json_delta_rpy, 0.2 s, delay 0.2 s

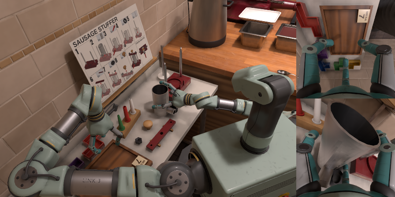R 621 47 87, 74 60 -31, 63 -77 0, 142, tips 0 -79 147, 69 40 147, -68 40 147. L 343 377 211, 0 0 -100, -39 -92 0, 69, tips 0 43 146, 37 -21 146, -37 -21 146. Base. Camera -240 324 921, 72 -17 -68, -31 -95 -10

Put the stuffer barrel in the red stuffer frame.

{"right": {"grip": 0.99, "thumb": {"thumb_x": 0.0, "thumb_y": 2.0, "thumb_z": 0.0}, "index": {"index_x": -2.0, "index_y": -1.0, "index_z": 0.0}, "middle": {"middle_x": 1.5, "middle_y": -1.0, "middle_z": 0.0}}}
